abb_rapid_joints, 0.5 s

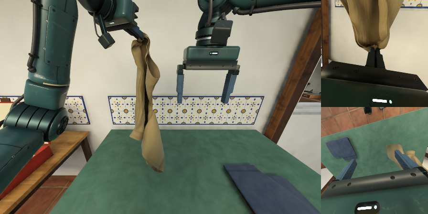R joints 152 22 -121 83 -35 98 -131, 402 -111 1331, 0 0 -100, 0 100 0, 110. L joints 98 12 -26 85 45 -92 19, 561 76 1508, 85 -44 -28, 46 89 0, 3. Torso joints 454. Base. Head 0 22. Camera 122 0 1420, 93 0 -38, 0 -100 0
T_ROB_R: MoveAbsJ [151.7,21.5,-120.9,83.1,-35.3,97.5,-130.8], vmax, fine, tool0;
T_ROB_R: g_MoveTo 110.0;
T_ROB_L: MoveAbsJ [98.3,11.8,-25.7,84.6,45.4,-91.9,19.3], vmax, fine, tool0;
T_ROB_L: g_MoveTo 2.9;
Set_torso [454.2];
Set_base [0.0,0.0,0.0];
Set_head [0.1,22.1];

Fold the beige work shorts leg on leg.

T_ROB_R: MoveAbsJ [151.7,21.6,-120.9,83.2,-35.3,97.5,-130.8], vmax, fine, tool0;
T_ROB_L: MoveAbsJ [98.2,11.8,-25.7,84.7,45.3,-91.7,19.3], vmax, fine, tool0;
T_ROB_L: g_MoveTo 0.0;
Set_base [-0.2,-0.2,0.0];
Set_head [0.1,22.3];
